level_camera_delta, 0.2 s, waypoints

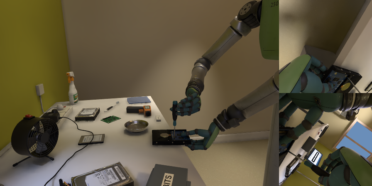R 127 237 673, -88 13 -46, 47 7 -88, 13, tips 14 31 126, 21 58 124, 4 58 123, -12 66 122, -27 70 109. L 166 369 704, -96 6 29, -1 -98 18, 10, tips 16 -30 126, 22 -57 124, 5 -54 121, -12 -53 120, -28 -62 109. Camera 373, -1 24 97, 100 4 0

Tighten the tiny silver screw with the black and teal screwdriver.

R497500502500479500487t503528490i499487495m501489495r500500501l500500500 L500501500500500500490t499478494i499509497m500505497r500500500l500499500
